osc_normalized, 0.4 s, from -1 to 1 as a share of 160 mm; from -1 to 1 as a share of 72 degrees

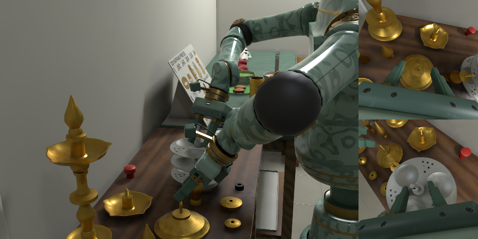R 415 25 135, 29 50 -82, 86 -51 -1, 44. L 400 272 116, 64 -5 -77, -8 -100 -1, 60. Base. Camera 186 1117 593, 24 -91 -33, -97 -24 -4

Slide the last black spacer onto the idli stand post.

[-0.140, -0.394, 0.143, -0.008, 0.001, -0.053, -0.10, -0.182, -0.396, -0.073, 0.017, 0.039, -0.146, -0.09, 0.000, 0.000, 0.000]
